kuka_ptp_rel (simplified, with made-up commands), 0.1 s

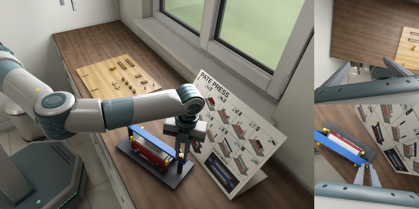R joints 62 95 -63 61 -87 90 121, 333 -886 130, 0 0 -100, 42 -91 0, 16. L joints 109 36 -93 80 103 -100 45, 676 256 292, 0 0 -100, 0 -100 0, 128. Torso joints 656. Base. Camera -72 -1119 795, 56 48 -68, 65 -76 0

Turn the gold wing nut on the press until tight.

R: PTP_REL {A1 -0.02, A2 -0.02, A3 -0.05, A4 -0.01, A5 -0.01, A6 -0.05, A7 10.74}
R: GRIP(0.0)
L: PTP_REL {A1 -0.06, A2 0.02, A3 0.03, A4 0.04, A5 -0.04, A6 0.01, A7 0.03}
